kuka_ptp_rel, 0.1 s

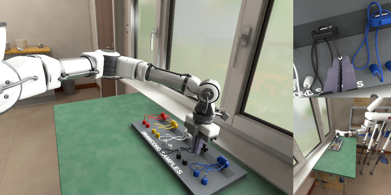R joints -33 89 99 93 -90 -83 -54, 756 -124 61, -4 1 -100, -12 -99 -1, 4. Torso joints 647. Base. Camera 319 -412 452, 55 75 -37, 81 -58 3

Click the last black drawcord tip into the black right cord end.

PTP_REL {A1 -2.37, A2 0.72, A3 0.33, A4 5.92, A5 4.67, A6 2.12, A7 -4.40}
GRIP(0.2)
